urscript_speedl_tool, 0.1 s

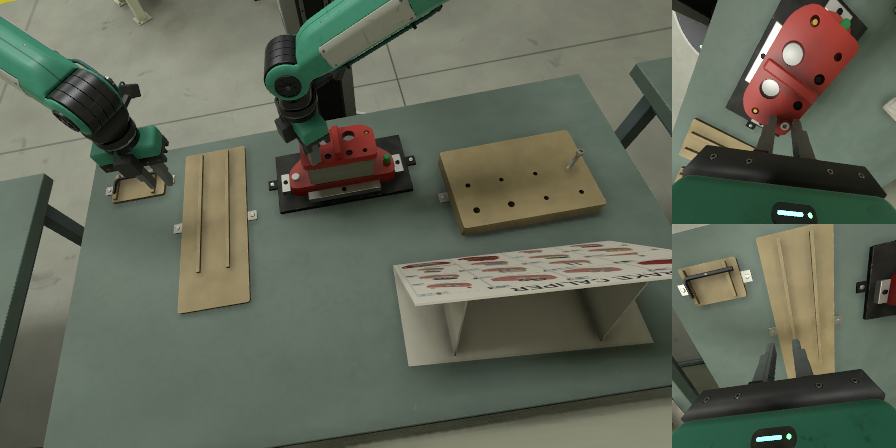R -412 588 417, 0 100 0, 99 0 13, 24. L -119 610 473, 0 100 -1, 54 -1 -84, 22. Base. Camera 1541, -10 89 45, 99 11 0

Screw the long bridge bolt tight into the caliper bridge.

speedl(in_tool([0.000, 0.000, 0.000, 0.00, 0.00, 0.00]), a=5) # right
rq_move(200) # right
speedl(in_tool([0.004, -0.004, -0.005, -0.03, -0.03, -2.03]), a=5) # left
rq_move(203) # left
set_base([0.000, 0.000, 0.00])
